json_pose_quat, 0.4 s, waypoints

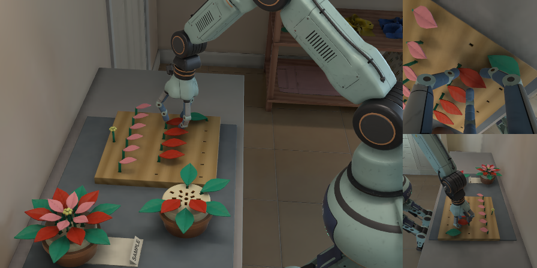R 467 -297 72, 13 0 -99, -99 -1 -13, 45, tips 0 -31 147, 26 15 147, -26 15 147. Base. Camera 318 1021 976, 5 -81 -59, -100 -7 2
{"arm": {"position": [0.467, -0.297, 0.072], "rotation": [0.046, -0.710, 0.701, -0.046], "gripper": 0.045, "thumb": [0.000, -0.031, 0.147], "index": [0.026, 0.015, 0.147], "middle": [-0.026, 0.015, 0.147]}, "base": [0.000, 0.000, 0.000]}

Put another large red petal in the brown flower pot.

{"arm": {"position": [0.473, -0.297, 0.070], "rotation": [0.050, -0.713, 0.697, -0.048], "gripper": 0.046, "index": [0.027, 0.016, 0.147]}, "base": [-0.001, 0.000, 0.000]}
